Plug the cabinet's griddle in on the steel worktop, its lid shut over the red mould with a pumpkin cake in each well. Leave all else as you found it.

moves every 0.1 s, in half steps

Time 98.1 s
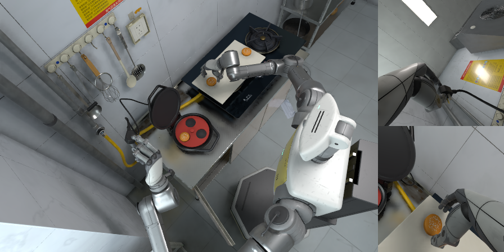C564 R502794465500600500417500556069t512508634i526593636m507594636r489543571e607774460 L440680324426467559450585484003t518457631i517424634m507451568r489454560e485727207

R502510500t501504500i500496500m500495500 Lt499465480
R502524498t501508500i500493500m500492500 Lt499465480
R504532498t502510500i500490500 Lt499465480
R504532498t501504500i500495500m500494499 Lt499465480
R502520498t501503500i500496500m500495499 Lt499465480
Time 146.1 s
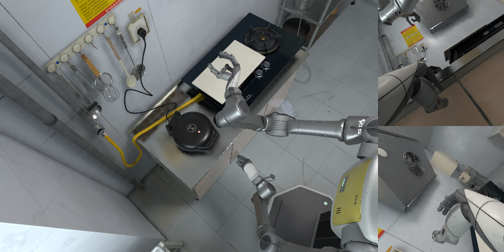C564 R509703419429494570570503571050t513517634i526584635m507584635r489543571e579773377 L541861364449558564536582455009t516468634i517432635m507453581r489456572e565810247

L548454444
L544458447e499502438
L528474466
L511490487
hold
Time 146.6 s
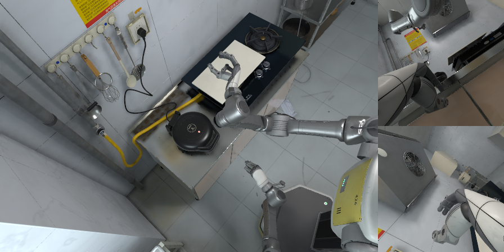C564 R509703419429494570570503571050t513517634i526584635m507584635r489543571e579773377 L550853354449557564536582455009t516468634i517432635m507453581r489456572e566811233

hold
hold
hold
L502498498
L502498496
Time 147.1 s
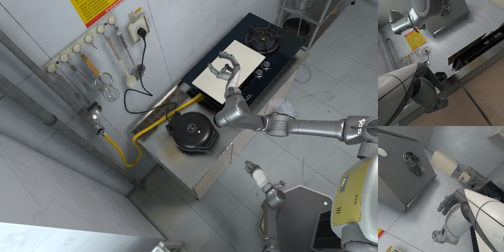C564 R509703419429494570570503571050t513517634i526584635m507584635r489543571e579773377 L550853354449557564536582455009t516468634i517432635m507453581r489456572e566811233

hold
hold
hold
hold
hold
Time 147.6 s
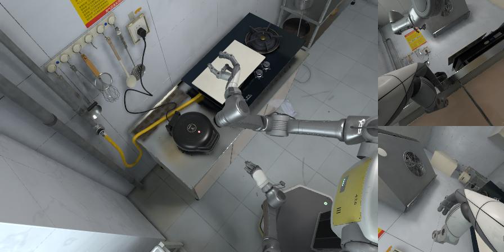C564 R509703419429494570570503571050t513517634i526584635m507584635r489543571e579773377 L550853354449557564536582455009t516468634i517432635m507453581r489456572e566811233

hold
hold
hold
hold
hold
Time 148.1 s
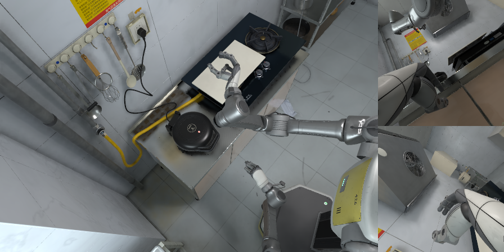C564 R509703419429494570570503571050t513517634i526584635m507584635r489543571e579773377 L550853354449557564536582455009t516468634i517432635m507453581r489456572e566811233

done
